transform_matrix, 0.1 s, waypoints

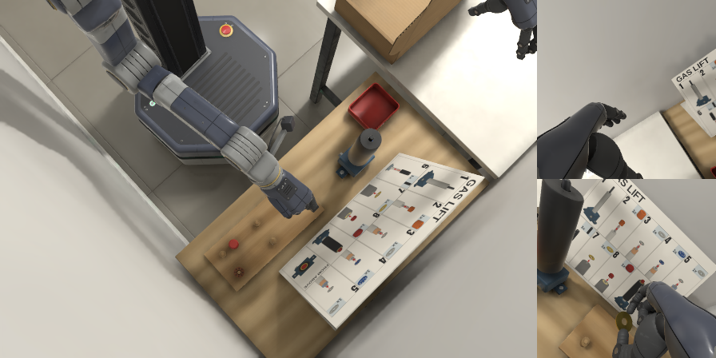R 538 -168 132, 4 0 -100, 99 9 4, 15, tips 18 26 107, 17 66 108, 6 45 63, -10 41 57, -22 41 51. L 619 274 405, 0 0 -100, -100 0 0, 96, tips 15 12 123, 21 -106 124, 4 -106 125, -13 -107 122, -28 -104 102. Camera 613 -333 1351, -12 13 -98, 73 68 0
right matrix: -0.093 0.995 0.037 0.538 0.996 0.093 0.002 -0.168 -0.002 0.037 -0.999 0.132; gripper: 0.015; thumb: 0.018 0.026 0.107; index: 0.017 0.066 0.108; middle: 0.006 0.045 0.063; ring: -0.010 0.041 0.057; little: -0.022 0.041 0.051
left matrix: 0.000 -1.000 -0.002 0.619 -1.000 0.000 0.001 0.274 -0.001 0.002 -1.000 0.405; gripper: 0.096; thumb: 0.015 0.012 0.123; index: 0.021 -0.106 0.124; middle: 0.004 -0.106 0.125; ring: -0.013 -0.107 0.122; little: -0.028 -0.104 0.102

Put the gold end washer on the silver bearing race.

right matrix: -0.086 0.996 0.025 0.549 0.996 0.086 0.002 -0.116 0.000 0.025 -1.000 0.189; gripper: 0.000; thumb: 0.018 0.031 0.105; index: 0.018 0.060 0.106; ring: -0.010 0.043 0.056; little: -0.021 0.040 0.052
left matrix: 0.000 -1.000 -0.001 0.619 -1.000 0.000 0.001 0.274 -0.001 0.001 -1.000 0.405
